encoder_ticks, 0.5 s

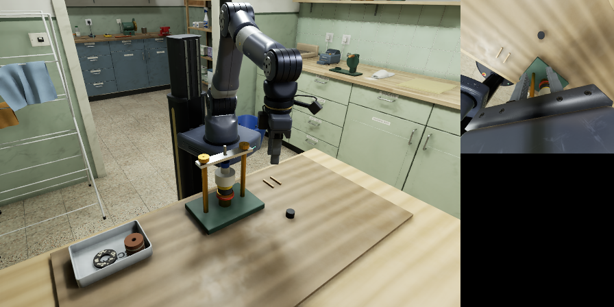R joints 31 36 61 0 84 105, 506 -264 1011, -1 0 -100, 70 -71 0, 38. Torso joints 436. Base. Camera 849 -804 1360, -59 65 -48, 73 68 1
2396,2455,2741,2044,2999,3243,38,436,0,0,2048

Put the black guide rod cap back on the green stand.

2347,2580,2726,2048,2886,3284,38,436,0,0,2048
